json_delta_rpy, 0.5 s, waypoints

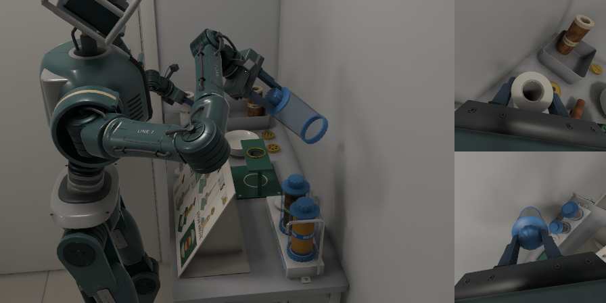R 463 -110 468, 73 11 -67, -44 -69 -58, 43. L 266 644 90, 65 41 -65, 53 -85 0, 58. Base. Camera 267 -1341 1070, 6 85 -52, 100 -8 -1

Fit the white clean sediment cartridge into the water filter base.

{"right": {"position": {"x": -0.2, "y": 0.0, "z": 0.5}, "rotation": {"roll": 0.0, "pitch": -0.2, "yaw": 0.0}, "grip": 0.29}, "left": {"position": {"x": 3.7, "y": -3.0, "z": 23.6}, "rotation": {"roll": 0.0, "pitch": 0.0, "yaw": -0.7}, "grip": 0.45}}
